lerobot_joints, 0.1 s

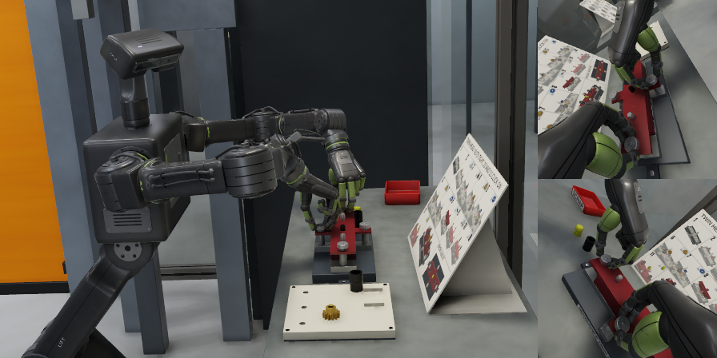R joints 101 27 -99 119 61 -68 74, 434 3 89, 0 0 -100, 90 43 0, 16, tips 16 31 124, 24 63 125, 6 61 125, -10 41 57, -22 41 51. L joints 79 48 -72 101 95 -67 -18, 486 130 89, -1 1 -100, -38 93 2, 16, tips 16 -33 124, 24 -64 125, 6 -63 125, -10 -42 56, -22 -41 51. Torso joints 393. Base. Camera 525 -1689 703, -12 95 -28, 99 10 -7
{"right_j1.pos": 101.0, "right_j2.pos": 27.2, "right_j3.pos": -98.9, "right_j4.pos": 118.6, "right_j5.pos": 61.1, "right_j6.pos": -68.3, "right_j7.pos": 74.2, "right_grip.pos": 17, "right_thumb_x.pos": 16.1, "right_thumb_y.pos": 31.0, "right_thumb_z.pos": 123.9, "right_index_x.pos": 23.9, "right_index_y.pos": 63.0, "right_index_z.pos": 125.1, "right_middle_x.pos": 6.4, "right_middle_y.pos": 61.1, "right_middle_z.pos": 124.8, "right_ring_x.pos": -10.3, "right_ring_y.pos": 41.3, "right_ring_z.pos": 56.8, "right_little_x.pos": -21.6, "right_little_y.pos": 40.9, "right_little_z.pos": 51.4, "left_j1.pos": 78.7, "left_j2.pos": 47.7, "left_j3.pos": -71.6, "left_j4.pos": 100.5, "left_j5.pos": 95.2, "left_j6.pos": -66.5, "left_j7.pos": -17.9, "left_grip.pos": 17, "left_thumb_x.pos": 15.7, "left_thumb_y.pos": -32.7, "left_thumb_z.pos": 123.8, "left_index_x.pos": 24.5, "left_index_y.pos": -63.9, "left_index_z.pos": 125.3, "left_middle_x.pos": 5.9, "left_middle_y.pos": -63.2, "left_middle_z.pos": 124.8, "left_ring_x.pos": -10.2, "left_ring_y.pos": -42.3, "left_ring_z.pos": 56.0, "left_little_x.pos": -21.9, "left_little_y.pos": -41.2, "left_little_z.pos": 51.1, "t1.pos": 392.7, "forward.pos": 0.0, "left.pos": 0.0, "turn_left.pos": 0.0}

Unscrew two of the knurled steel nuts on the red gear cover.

{"right_j1.pos": 99.7, "right_j2.pos": 31.9, "right_j3.pos": -98.7, "right_j4.pos": 115.6, "right_j5.pos": 70.0, "right_j6.pos": -54.5, "right_j7.pos": 46.2, "right_grip.pos": 2, "right_thumb_x.pos": 17.4, "right_thumb_y.pos": 50.1, "right_thumb_z.pos": 117.4, "right_index_x.pos": 22.5, "right_index_y.pos": 54.2, "right_index_z.pos": 122.4, "right_middle_x.pos": 6.1, "right_middle_y.pos": 52.4, "right_middle_z.pos": 121.1, "right_ring_x.pos": -10.5, "right_ring_y.pos": 41.4, "right_ring_z.pos": 56.7, "right_little_x.pos": -21.5, "right_little_y.pos": 41.7, "right_little_z.pos": 50.5, "left_j1.pos": 80.4, "left_j2.pos": 50.2, "left_j3.pos": -75.2, "left_j4.pos": 109.3, "left_j5.pos": 79.2, "left_j6.pos": -63.1, "left_j7.pos": 12.6, "left_grip.pos": 1, "left_thumb_x.pos": 17.2, "left_thumb_y.pos": -48.6, "left_thumb_z.pos": 118.0, "left_index_x.pos": 21.9, "left_index_y.pos": -54.4, "left_index_z.pos": 122.6, "left_middle_x.pos": 6.2, "left_middle_y.pos": -54.0, "left_middle_z.pos": 121.6, "left_ring_x.pos": -10.4, "left_ring_y.pos": -42.4, "left_ring_z.pos": 56.0, "left_little_x.pos": -21.4, "left_little_y.pos": -41.1, "left_little_z.pos": 51.1, "t1.pos": 394.1, "forward.pos": -0.1, "left.pos": -0.1, "turn_left.pos": 0.0}
